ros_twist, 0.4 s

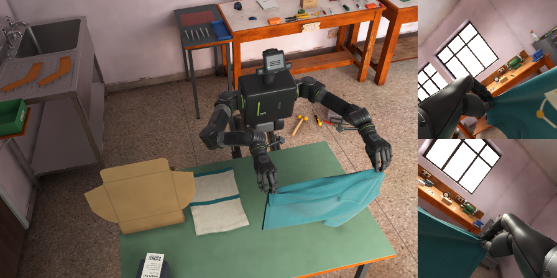R 772 -205 386, 62 0 -79, 79 1 62, 0, tips 16 39 124, 22 52 126, 8 51 126, -12 47 122, -28 49 109. L 773 213 387, 62 0 -79, -79 0 -62, 0, tips 15 -39 125, 22 -54 126, 5 -54 127, -12 -46 122, -27 -49 109. Base. Camera 1613 -520 1499, -73 8 -68, 19 98 -8

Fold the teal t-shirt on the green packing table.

right_twist: {linear: {x: 0.000, y: 0.000, z: 0.000}, angular: {x: 0.00, y: 0.00, z: 0.00}}
right_gripper: {position: 0.000}
right_thumb: {thumb_x: 0.000, thumb_y: 0.000, thumb_z: 0.000}
right_index: {index_x: 0.000, index_y: 0.000, index_z: 0.000}
right_middle: {middle_x: 0.000, middle_y: 0.000, middle_z: 0.000}
right_ring: {ring_x: 0.000, ring_y: 0.000, ring_z: 0.000}
right_little: {little_x: 0.000, little_y: 0.000, little_z: 0.000}
left_twist: {linear: {x: -0.002, y: -0.001, z: 0.000}, angular: {x: 0.00, y: 0.00, z: 0.00}}
left_gripper: {position: 0.000}
left_thumb: {thumb_x: 0.000, thumb_y: 0.000, thumb_z: 0.000}
left_index: {index_x: 0.000, index_y: 0.000, index_z: 0.000}
left_middle: {middle_x: 0.000, middle_y: 0.000, middle_z: 0.000}
left_ring: {ring_x: 0.000, ring_y: 0.000, ring_z: 0.000}
left_little: {little_x: 0.000, little_y: 0.000, little_z: 0.000}
cmd_vel: {linear: {x: 0.000, y: 0.000}, angular: {z: 0.000}}
